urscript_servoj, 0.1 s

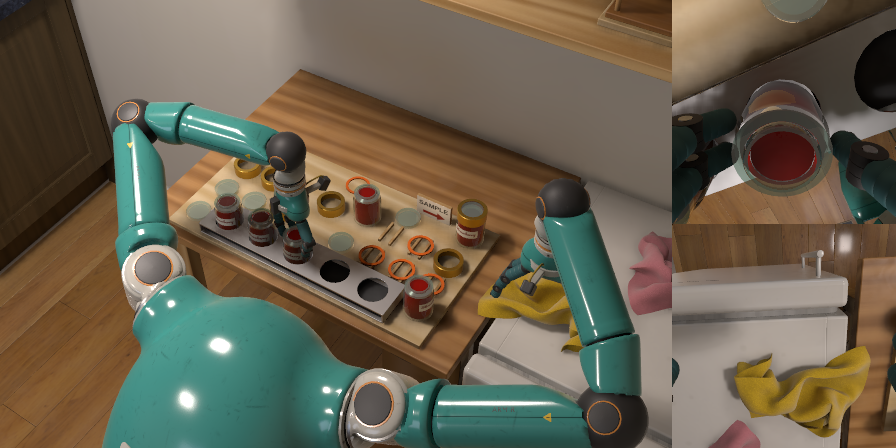R joints 152 103 -86 113 122 -113 -43, 375 -344 236, 0 1 -100, 0 100 1, 126, tips 0 -75 146, 12 74 147, -12 74 147. L joints 125 77 -75 129 -71 89 -36, 391 163 80, 0 -1 -100, -44 -90 0, 56, tips 0 37 145, 12 -37 146, -12 -36 146. Torso joints 363. Base. Camera -513 -597 1383, 55 40 -73, 56 -83 -4
servoj([2.6476, 1.8014, -1.4937, 1.9668, 2.1323, -1.9764, -0.7477]) # right
rq_move(0) # right
set_thumb([0.000, -0.075, 0.146]) # right
set_index([0.012, 0.074, 0.147]) # right
set_middle([-0.012, 0.074, 0.147]) # right
servoj([2.1787, 1.3455, -1.3078, 2.2513, -1.2332, 1.5494, -0.6312]) # left
rq_move(142) # left
set_thumb([0.000, 0.037, 0.145]) # left
set_index([0.012, -0.037, 0.146]) # left
set_middle([-0.012, -0.036, 0.146]) # left
set_torso([0.363])
set_base([0.000, 0.000, 0.0000])

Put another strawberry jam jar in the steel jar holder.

servoj([2.2211, 1.3416, -1.2751, 2.2109, -1.1754, 1.6006, -0.6358]) # left
rq_move(122) # left
set_thumb([0.000, 0.042, 0.145]) # left
set_index([0.012, -0.041, 0.146]) # left
set_middle([-0.012, -0.041, 0.146]) # left
set_base([0.000, 0.000, 0.0002])
